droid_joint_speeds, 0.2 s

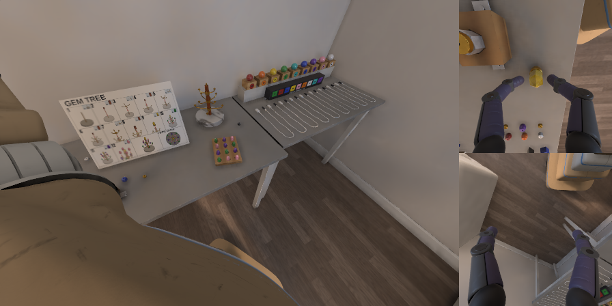R joints -22 139 31 113 -68 39 55, 339 -375 302, 0 0 -100, 0 100 0, 126, tips 0 -74 146, 0 74 147. L joints 149 68 87 124 36 -9 142, -42 538 38, 0 0 -100, -51 -86 0, 39, tips 0 28 146, 0 -28 147. Torso joints 481. Base. Head 32 50. Camera 85 42 586, 54 34 -77, 53 -85 0

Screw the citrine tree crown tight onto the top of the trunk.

[0.00, 0.00, 0.00, 0.00, 0.00, 0.00, 0.00, 0.00, 0.000, 0.000, 0.000, 0.000, 0.000, 0.000, 0.02, 0.09, 0.07, -0.06, -0.07, -0.03, 0.19, 0.69, 0.000, 0.000, 0.000, 0.000, 0.000, 0.000, 0.000, 0.000, 0.000, 0.00, 0.00, 0.00]
